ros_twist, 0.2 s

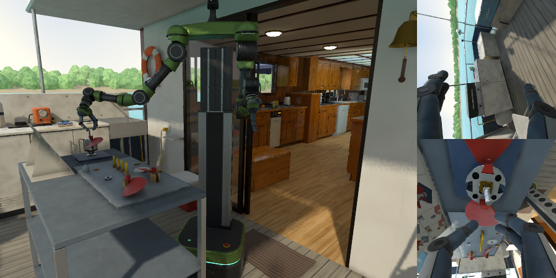R 300 -745 201, 11 37 -92, -91 42 6, 28, tips 0 -23 146, 12 22 147, -12 22 146. L 495 312 332, 91 20 -37, -36 -8 -93, 126, tips 0 75 145, 12 -74 147, -12 -74 147. Base. Camera 1697 360 456, -96 -22 -20, -23 97 0

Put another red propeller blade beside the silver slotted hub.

right_twist: {linear: {x: 0.000, y: 0.000, z: 0.000}, angular: {x: 0.00, y: 0.00, z: 0.00}}
right_gripper: {position: 0.028}
right_thumb: {thumb_x: 0.000, thumb_y: 0.000, thumb_z: 0.000}
right_index: {index_x: 0.000, index_y: 0.000, index_z: 0.000}
right_middle: {middle_x: 0.000, middle_y: 0.000, middle_z: 0.000}
left_twist: {linear: {x: 0.000, y: 0.000, z: 0.000}, angular: {x: 0.00, y: 0.00, z: 0.00}}
left_gripper: {position: 0.126}
left_thumb: {thumb_x: 0.000, thumb_y: 0.000, thumb_z: 0.000}
left_index: {index_x: 0.000, index_y: 0.000, index_z: 0.000}
left_middle: {middle_x: 0.000, middle_y: 0.000, middle_z: 0.000}
cmd_vel: {linear: {x: 0.000, y: 0.000}, angular: {z: 0.00}}
